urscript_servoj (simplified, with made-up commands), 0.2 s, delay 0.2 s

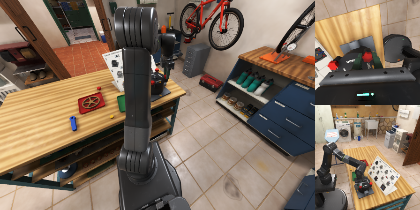R joints 30 35 67 0 78 -122, 505 -330 162, 0 0 -100, -100 -3 0, 30. Torso joints 386. Base. Camera -95 -30 586, 62 -24 -74, -36 -93 0
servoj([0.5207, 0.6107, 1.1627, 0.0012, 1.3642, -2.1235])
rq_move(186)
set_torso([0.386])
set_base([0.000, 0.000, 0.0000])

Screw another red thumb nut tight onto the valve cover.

servoj([0.5182, 0.6133, 1.1615, -0.0018, 1.3653, -1.1624])
rq_move(255)
set_base([0.000, 0.000, -0.0003])
